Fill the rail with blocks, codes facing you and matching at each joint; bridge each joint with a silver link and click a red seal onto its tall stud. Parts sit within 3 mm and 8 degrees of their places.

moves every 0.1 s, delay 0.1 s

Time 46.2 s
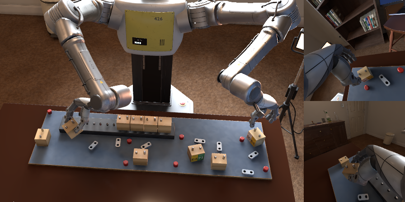C546 R428745455450578462439500579037t514523634i526576636m507577635r489547560e426665510 L604745461500600500410500457060t512487634i525411635m507411635r489456571e619669525

R482531492493488508500t505543483
R488531495495492505500t505543483
R494526498497496502500t505543483
R498515501t505543483e498514494
Rt505543483
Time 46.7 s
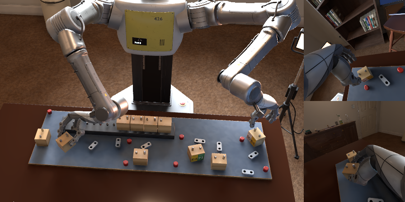C546 R422760451449568448428500570037t514523634i526576636m507577635r489547560e427671507 L604745460500600500410500457060t512487634i525411635m507411635r489456571e619669525

R499500502500500500500t505543483
Rt505543483
R499500501t505543483
R499503501t505543483
R499507501t505543483
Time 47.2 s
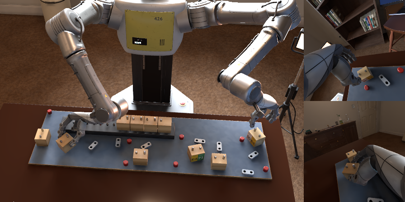C546 R422760451449568447428500569037t514523634i526576636m507577635r489547560e426672506 L604745460500600500410500457060t512487634i525411635m507411635r489456571e619669525

R499508501t504543483
R499507501t504543483
R500505501t504543483
R500503501t504543483
R499501501t504543483
